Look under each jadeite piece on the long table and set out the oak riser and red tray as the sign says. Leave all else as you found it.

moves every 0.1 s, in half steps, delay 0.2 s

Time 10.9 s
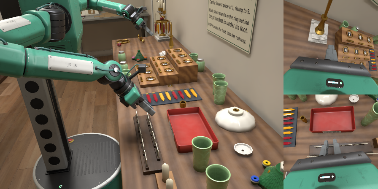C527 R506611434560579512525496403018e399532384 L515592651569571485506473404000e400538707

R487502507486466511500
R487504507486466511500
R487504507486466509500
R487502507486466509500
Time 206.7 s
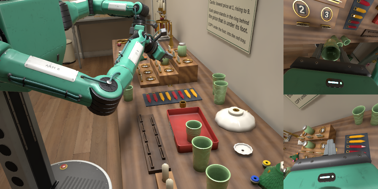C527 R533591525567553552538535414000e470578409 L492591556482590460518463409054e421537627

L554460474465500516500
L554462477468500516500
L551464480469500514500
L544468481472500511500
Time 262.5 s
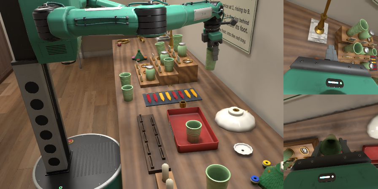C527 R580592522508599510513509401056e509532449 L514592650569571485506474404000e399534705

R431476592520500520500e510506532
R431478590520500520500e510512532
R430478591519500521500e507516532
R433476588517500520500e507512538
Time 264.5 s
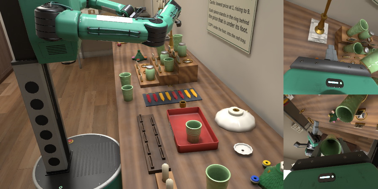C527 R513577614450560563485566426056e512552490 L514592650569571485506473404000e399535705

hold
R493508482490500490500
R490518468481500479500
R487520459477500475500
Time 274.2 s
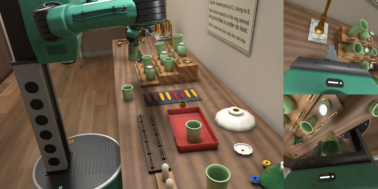C527 R487589558480594527464519409059e508523450 L514592650569571485506474404000e399535705

R536478586528482514500
R537478585528482514500
R537478585530482515500
R537478585530482515500
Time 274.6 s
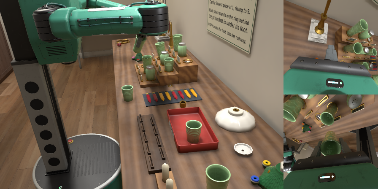C527 R495585577465584542473534410059e511533459 L514592650569571485506473404000e399535705

R536478586531482514500e505554575
R534476585530482513500
R536476583528482514500
R536478580528482514500
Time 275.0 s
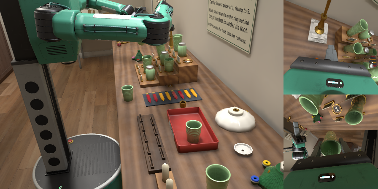C527 R503580595450569553480550416059e513545472 L515592650569571485506474404000e399535705

R530480569527484513500
R523482554521488510500
R511488528511494506500
hold
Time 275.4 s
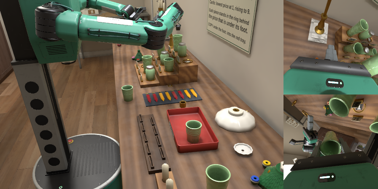C527 R511577611437553557485564424059e511555491 L515592650569571485507473404000e399535705

hold
hold
R503502469496500496500
R508506438491500492500e510486450
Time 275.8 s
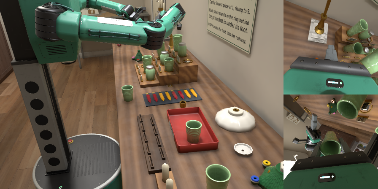C527 R512576614435550558485566426059e510556496 L514592650569571485506474404000e399535705

R515508405490500487500e511480421
R516510390489500486500e508480412
R518510383486500486500e502482409
R518512383484500485500e498478411
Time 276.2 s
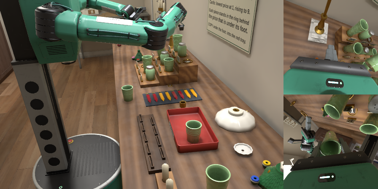C527 R514578600439558555489562422059e512554486 L514592650569571485506473404000e399535705

R516512384484500485500e494476412
R518512385484502485500e488478412
R518512383486502486500e484480414
R518510383486500486500e481480420
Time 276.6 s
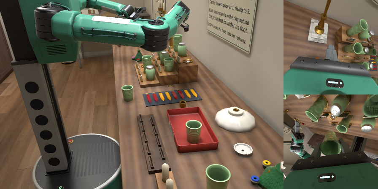C527 R518581576447570548495554416059e512549466 L514592650569571485506473404000e399535705

R518510383484500485500e478476422
R519512384484500485500e474478424
R519512384486500486500
R518510383486500486500
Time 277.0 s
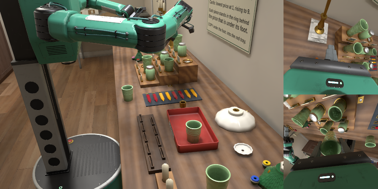C527 R522584552456580541500545411059e507545447 L514592650569571485506473404000e399535705

R518510383484502485500
R519510384484502485500e460480430
R519512384486500486500
R519510384486500486500
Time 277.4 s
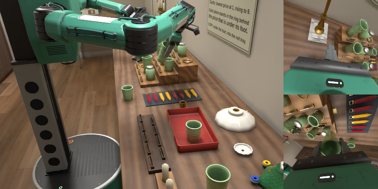C527 R527586528465588532503535407059e500541431 L514592650569571485506473404000e398535705

R519510381484502485500
R519510384486502483500e454490447
R519510384484500485500e452486447
R519510384484500485500e453486451
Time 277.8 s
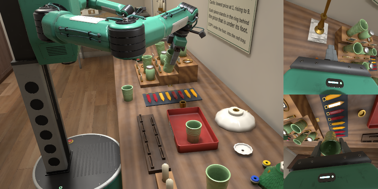C527 R531589503475594523506525403059e491539417 L514592650569571485506473404000e398536705

R518510383484502485500
R518508385486502486500
R519508384486500486500
R519512384484500485500
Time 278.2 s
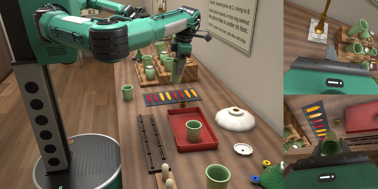C527 R536592479486598513507514401059e480537406 L514592650569571485506473404000e398536705

R516522395486502486500e459496471
R514534412487502487500
R510548439493500490500
R505558463494500494500
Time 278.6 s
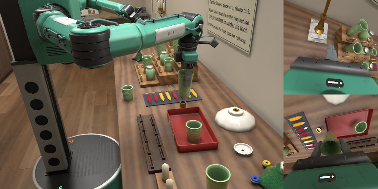C527 R540596456496600503508503400059e469537398 L514592650569571485506474404000e399535705

R501558484
R499552496
R499530499
R497510500
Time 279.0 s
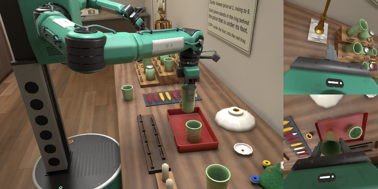C527 R541608449499600500508500400059e466539396 L515592650569571485506474404000e399535705

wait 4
R499496501
hold
R499496501
R499496501
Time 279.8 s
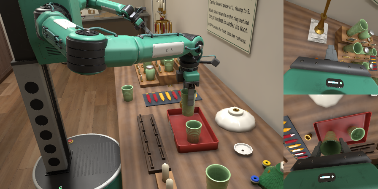C527 R541611450500600500508500400059e466540396 L514592650569571485506474404000e399535705

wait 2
R496514499
R493532499
R490540499
R493536499
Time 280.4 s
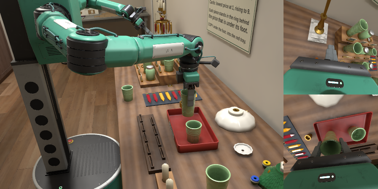C527 R541613450500600500508500400059e466541396 L514592650569571485506474404000e399535705

R494520500
hold
hold
hold
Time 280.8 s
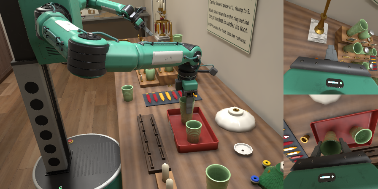C527 R540619450500600500508500400059e466543396 L515592650569571485506474404000e399535705

R499500499
R499504499
R497508500
R497510500
R497510500
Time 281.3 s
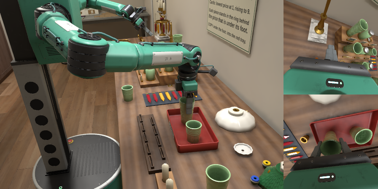C527 R540620449500600500508500400059e466543396 L514592650569571485506474404000e399535705

R499510499
R499508499
R497498500
hold
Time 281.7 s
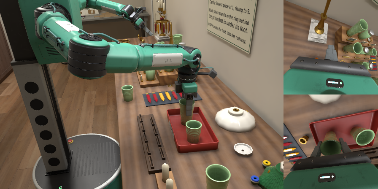C527 R540622450500600500508500400059e467544397 L514592650569571485506474404000e399535705

hold
hold
hold
hold
R499498499500500500518
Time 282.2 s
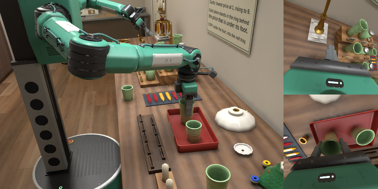C527 R540622450500600500508500400059e466544396 L514592650569571485506474404000e399535705

hold
hold
hold
hold
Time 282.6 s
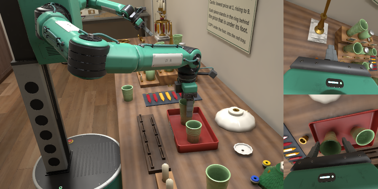C527 R540622449500600500508500400077e466544396 L514592650569571485506474404000e399535705

hold
R497470500
R496442501
R489422509
R477426520
R454454544500498500500
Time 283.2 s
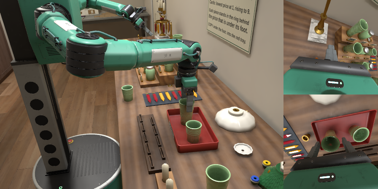C527 R539614450500600500508500400077e465542396 L515592650569571485506474404000e399535705

R433484565
R420502578
R418504580500498500495e510500507
R418504580e516500510
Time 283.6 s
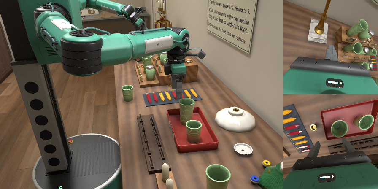C527 R529606460500600499508499400077e463540394 L514592650569571485506474404000e399535705

R418504577501496501500e518500510
R418504577
R420504578
R420504578500498500500
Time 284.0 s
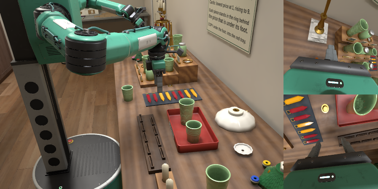C527 R512607476500600500510500401072e466541396 L514592650569571485506474404000e399535705

R417504578
R417504578501496501500
R420506578
R421510577e567520563
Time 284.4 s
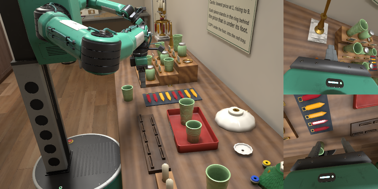C527 R495608493501600499512499401072e474543401 L514592650569571485506474404000e399535705

R428516567500498500500
R451532544
R475542520
R492532506
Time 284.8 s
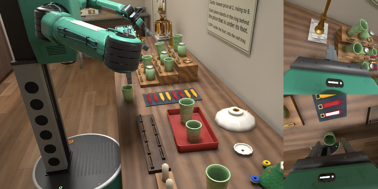C527 R480611508500600499514499401072e487548414 L514592650569571485506474404000e399535705

hold
hold
hold
hold
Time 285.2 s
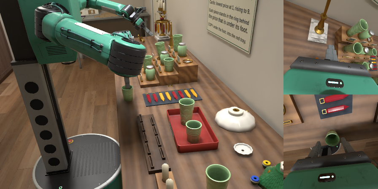C527 R478616509500600500513500401072e489552418 L514592650569571485506474404000e399535705

hold
R499500496
hold
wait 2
R499514493
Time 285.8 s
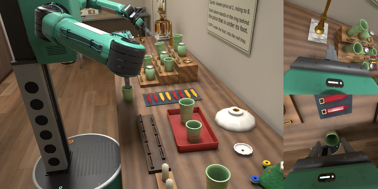C527 R478617509500600500513500401072e489552417 L514592650569571485506474404000e399535705

R499532487
R500544489
R500546494
R499542499
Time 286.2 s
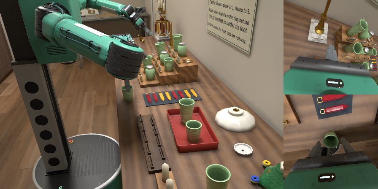C527 R478621508500600500514500401072e487554416 L514592650569571485506474404000e399535705

R497536500
R499522499
hold
hold
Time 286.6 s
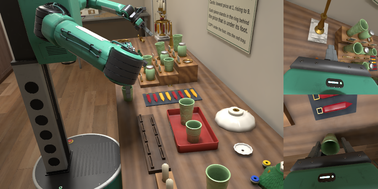C527 R478630508500600500514500401072e486559416 L514592650569571485506474404000e399535705

R499498499500500500469
hold
hold
hold
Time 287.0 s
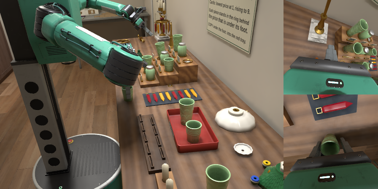C527 R478630507500600500514500401056e486559416 L514592650569571485506474404000e399535705

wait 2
R499470499e506480500
R497442500e508466497
R499420504e511460497
R500414508501500501500e513460504
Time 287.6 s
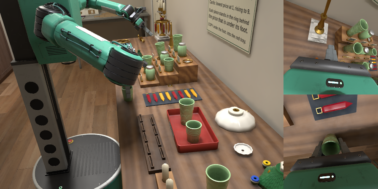C527 R478628507500600500514500401054e486558416 L514592650569571485506474404000e399535705

R504412521504500504500e518458510
R506420537509500508500e523466520
R513430561513500513500e534472539
R520442582514500517500
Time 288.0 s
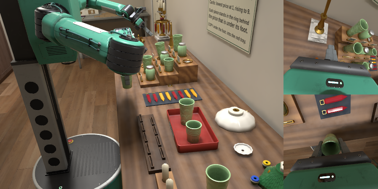C527 R479611509499600501514501401054e489549417 L514592650569571485506474404000e399535705

R525458597517500520500
R525470603520500520500
R525476606521500521500
R525478606521500521500
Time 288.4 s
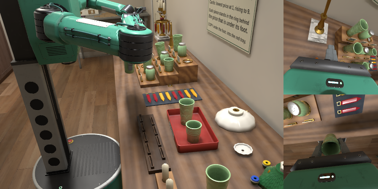C527 R483599525487599510513512402054e497546427 L514592650569571485507473404000e399535705

R526478604521500521500
R526478604521500521500
R526478604521500521500e523524573
R526478604521500521500e520524576
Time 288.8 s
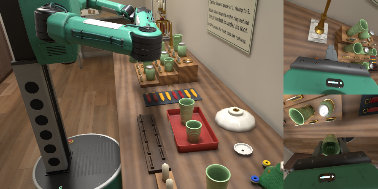C527 R488594548472593524510528404054e505550442 L514592650569571485506474404000e399535705

R527478606521502521500e517524579
R527478606520502520500e513530583
R527476603520500520500e509532588
R527476603521500521500e505532589
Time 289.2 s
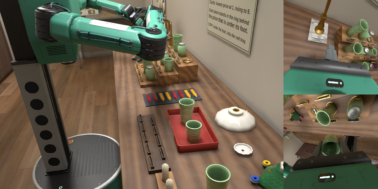C527 R495589574456581538503544410054e510557463 L514592650569571485507474404000e399535705

R527478603521500521500e501530591
R527476603521502521500e496528595
R527476603520502520500e492524599
R526478599520500520500e488520600
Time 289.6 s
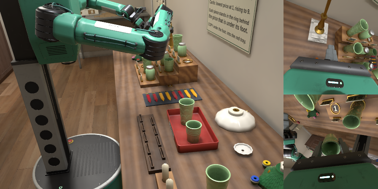C527 R500585593446569548496555416054e510561477 L514592650569571485507474404000e399535705

R523480582517500517500
R517486562513502513500
R509492531507502507500
R501496507
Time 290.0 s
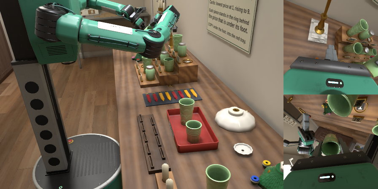C527 R506580614436554556488564424054e508565496 L514592650569571485507473404000e399535705

hold
hold
hold
hold
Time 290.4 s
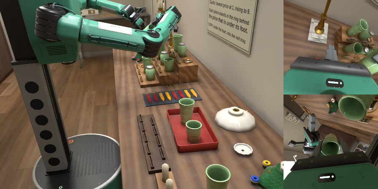C527 R507579618435550558485566426054e507565501 L514592650569571485506474404000e399535705

R494510494491500489500
R490522487481500479500
R489526486476500473500
R490526485474500472500
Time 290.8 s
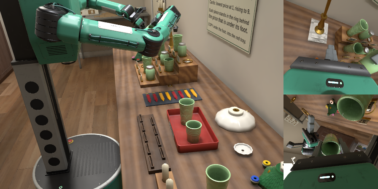C527 R506581618438555555488563424054e508565501 L515592650569571485506473404000e399535705

R487528485474500472500
R489528483474500472500
R489526483474500472500e506454511
R490524485474500472500e504450516
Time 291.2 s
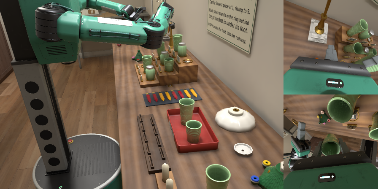C527 R504588615451576543499550413054e510557500 L514592650569571485506473404000e399535705

R490524485474500472500
R490526482474498472500
R491526480476500473500
R490526482477500472500
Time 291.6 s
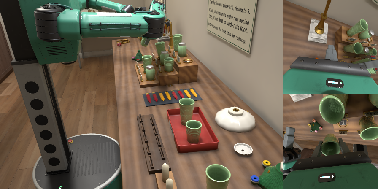C527 R503594612469591528508532405054e511547503 L514592650569571485506473404000e399535705

R491532483476500470500
R491538483474500472500
R493548484479500476500
R494558489484500482500e490502530
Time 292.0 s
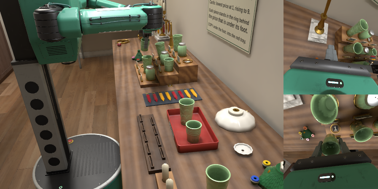C527 R501600608488599511513513402054e510540508 L514592650569571485506474404000e399535705

R496564490490500490500e490516527 Le501500499
R497564494494500494500
R499558496
R500550497
